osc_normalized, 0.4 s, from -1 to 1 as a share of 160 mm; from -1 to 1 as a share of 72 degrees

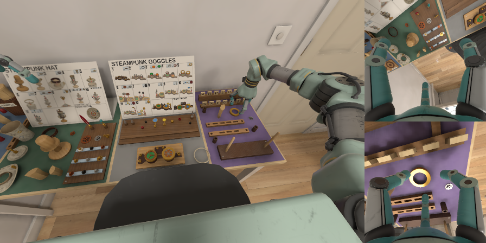R 577 -406 849, 0 0 -100, -70 -72 0, 70, tips 0 -43 147, 37 21 147, -37 22 147. L 451 418 1184, 0 0 -100, 0 -100 0, 142, tips 0 82 147, 71 -41 147, -71 -41 147. Base. Head -8 52. Camera 100 -11 1387, 61 -9 -79, -14 -99 0

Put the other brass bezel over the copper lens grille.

[-0.029, 0.074, -0.178, 0.000, 0.000, 0.000, 0.02, 0.000, 0.000, 0.000, 0.000, 0.000, 0.000, 0.000, 0.000, 0.000, 0.000, 0.000, 0.000, 0.000, 0.000, 0.000, -1.00, 0.000, 0.000, 0.000, 0.000, 0.000, 0.000, 0.000, 0.000, 0.000, 0.000, 0.000, 0.000, 0.000, 0.000]
